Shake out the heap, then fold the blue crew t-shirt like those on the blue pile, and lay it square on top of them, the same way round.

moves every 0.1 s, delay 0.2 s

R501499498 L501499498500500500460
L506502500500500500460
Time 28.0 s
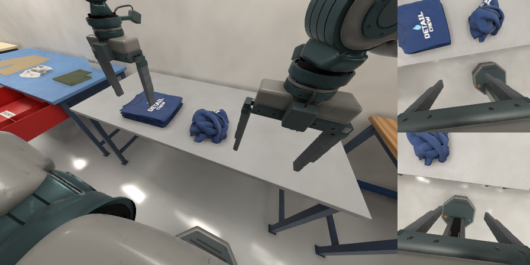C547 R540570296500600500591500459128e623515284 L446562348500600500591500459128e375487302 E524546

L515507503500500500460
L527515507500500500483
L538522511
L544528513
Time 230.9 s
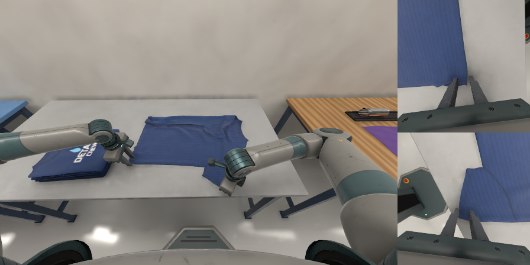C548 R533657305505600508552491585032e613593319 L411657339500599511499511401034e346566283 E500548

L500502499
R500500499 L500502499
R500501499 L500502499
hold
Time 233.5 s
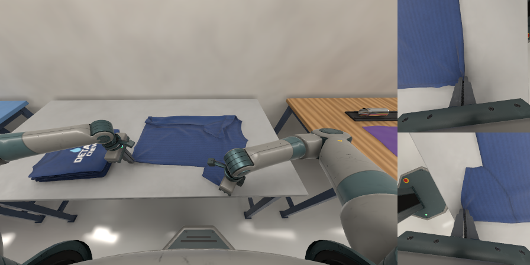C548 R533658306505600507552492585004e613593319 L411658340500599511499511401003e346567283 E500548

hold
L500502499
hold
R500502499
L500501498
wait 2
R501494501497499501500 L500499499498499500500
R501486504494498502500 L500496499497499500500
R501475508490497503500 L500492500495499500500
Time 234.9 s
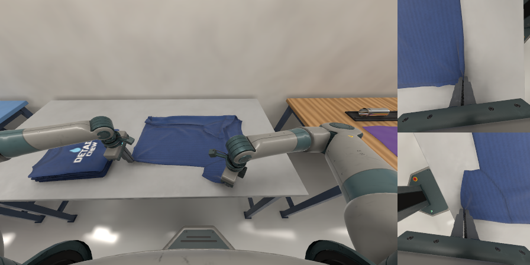C548 R534649309502600494548504587004e617584320 L410655340500600505499505400003e347566285 E500548

R500461522491494503500 L501485505493500500500
R501462524494493502500 L501486507493500500500
R501463526496493502500 L501486507493500500500
R501465527496493501500 L501487508493500500500
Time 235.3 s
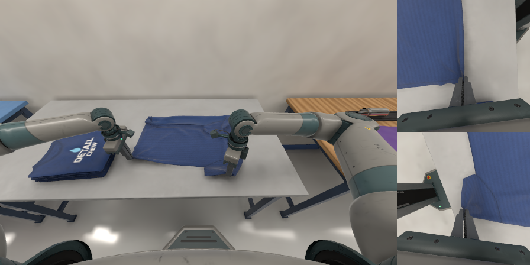C548 R533637316499598482543517589004e618575322 L410651342500600497500497400003e348564288 E500548

R501466529497493501500 L501487509494500500500
R502469532497493501500 L501488510494500500500
R501471534497492502500 L500489511494500501500
R501475536498491503500 L500491513493500501500
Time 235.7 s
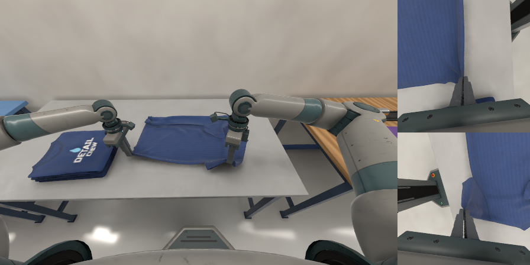C548 R534626325500597478535521591004e617568324 L410647345500599489499489401003e351563293 E500548

R501478538498489503500 L501492513492500501500
R501480539498489503500e488484509 L501493514492500500500
R501482540498489503500e487476510 L501493514493500500500
R501484541499489503500e486476510 L500494514493500500500
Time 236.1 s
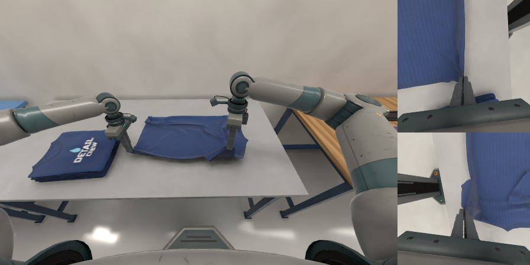C548 R534618338499597474524525594004e614564327 L410645349500598481499481402003e355562299 E500548

R501486542499489503500e484482510 L501494514493500500500
R501488542499489503500e482485510 L500495513493500501500
R501491543499488503500e479482511 L501496513493500501500
R501496544500488503500e478483511 L501498513493500501500
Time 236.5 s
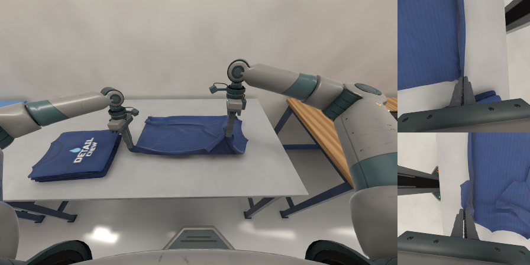C548 R534614351499596472512528595004e609557330 L410643354500596473500473404003e360562305 E500548

R501500544501488503500 L501499512493500500500
R501505544501488503500 L501500512493500500500
R501508543502488504500 L500501511493500500500
R501512543502489504500 L501503511493500500500
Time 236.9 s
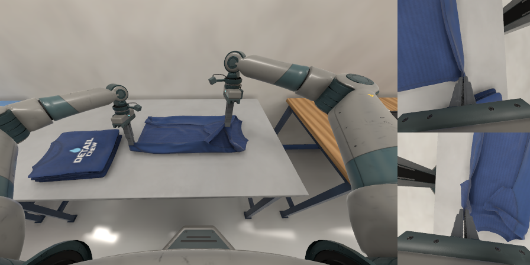C549 R534613365500596471498529596004e602553333 L410643358500594465500465406003e366563310 E500548

R502515542502489503500 L501505510493500501500
R501518541502488503500 L501505509493500501500
R501521539503488503500 L501506508493500501500e525505519
R501525537503488503500 L500506508493500500500
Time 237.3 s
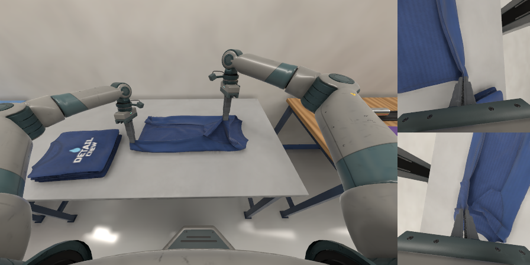C549 R534617379499596471485529595004e593555336 L410644362500591458500458409003e372565316 E500548

R501528535504489503500 L501506507494500500500
R501532531504490502500 L501507506494500500500
R501535528505491502500 L501507505494500500500
R501538525505491502500e472516504 L501508504494500501500
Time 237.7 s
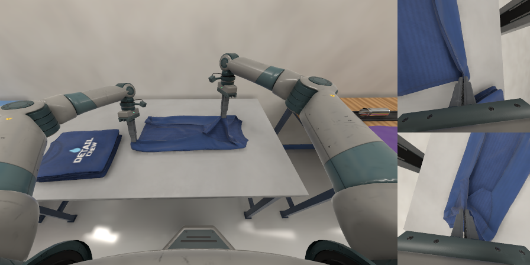C549 R534626391499596473472526593004e583559338 L410647364500587451500451413003e379567320 E500548

R501540522505491502500 L501508504494500501500
R501542519505492502500 L501508503495500501500
R500541516505493502500 L501509503496500500500
R500535512504495501500 L501508501497501500500
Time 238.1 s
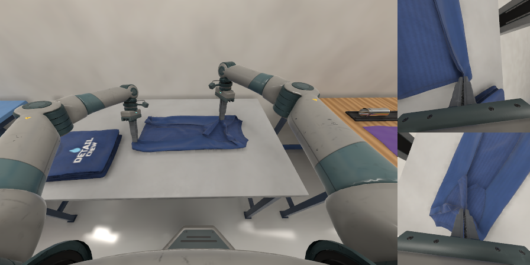C549 R534638399500597477463521590004e576564339 L410650366500584445500445416003e386570324 E500548

R500527507 L501506500
R501516503502498500500
hold
L501499499
